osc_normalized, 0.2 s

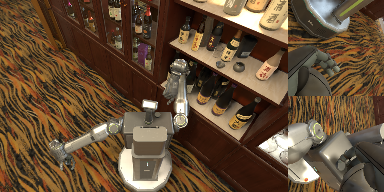R 202 -132 1159, 30 33 -89, -94 -8 -35, 83, tips 18 -13 147, 18 124 148, 8 52 89, -12 48 79, -25 47 71. L -137 701 527, -97 -15 -21, -24 79 56, 70, tips 18 -12 148, 28 -99 149, 8 -99 149, -12 -48 78, -26 -46 71. Camera -557 69 2110, 62 -3 -79, -1 -100 3

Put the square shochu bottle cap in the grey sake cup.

[-0.006, 0.054, -0.075, 0.052, 0.122, 0.111, -0.46, 0.000, 0.000, 0.000, 0.000, 0.000, 0.000, 0.000, 0.000, 0.000, 0.000, 0.000, 0.000, 0.000, 0.000, 0.000, 0.000, 0.000, 0.000, 0.000, 0.000, 0.000, -0.22, 0.000, 0.000, 0.000, 0.000, 0.000, 0.000, 0.000, 0.000, 0.000, 0.000, 0.000, 0.000, 0.000, 0.000, 0.000]
